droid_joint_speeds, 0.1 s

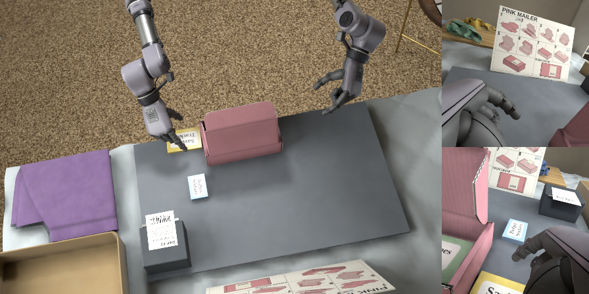R joints -12 21 96 36 -45 13, 422 -329 763, 4 40 -91, 99 -17 -3, 64, tips 15 -7 124, 25 100 126, 5 44 74, -11 40 66, -27 37 59. L joints -2 -5 100 39 -60 11, 478 85 843, -2 -76 -64, -100 -3 7, 50, tips 15 -2 124, 24 -91 126, 5 -43 75, -11 -40 66, -27 -38 60. Torso joints 595. Base. Camera 1310 -291 2216, -49 4 -87, 24 97 -9

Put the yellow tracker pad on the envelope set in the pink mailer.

[0.03, -0.08, -0.17, -0.05, 0.13, -0.02, 0.34, 0.000, 0.000, 0.000, 0.000, 0.000, 0.000, 0.000, 0.000, 0.000, 0.000, 0.000, 0.000, 0.000, 0.000, 0.000, 0.00, 0.00, 0.00, 0.00, 0.00, 0.00, 0.48, 0.000, 0.000, 0.000, 0.000, 0.000, 0.000, 0.000, 0.000, 0.000, 0.000, 0.000, 0.000, 0.000, 0.000, 0.000, -0.001, 0.000, 0.000, 0.00]
